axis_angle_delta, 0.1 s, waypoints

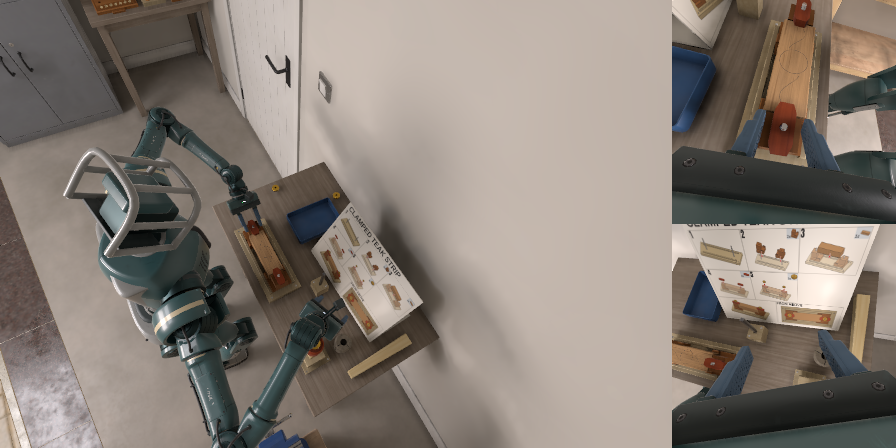R 398 -353 1101, 57 24 -79, 38 -92 -1, 82. L 333 107 898, 0 -70 -71, -100 0 -1, 46. Base. Camera 172 -546 2189, 31 35 -88, 86 -50 10

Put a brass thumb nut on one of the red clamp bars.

right position: 0.0 0.1 0.0; rotation: -0.66 0.07 -0.75 0.2
left position: 0.0 0.0 0.7; rotation: -0.11 -0.63 0.77 0.1
base: -0.1 0.0 0.0
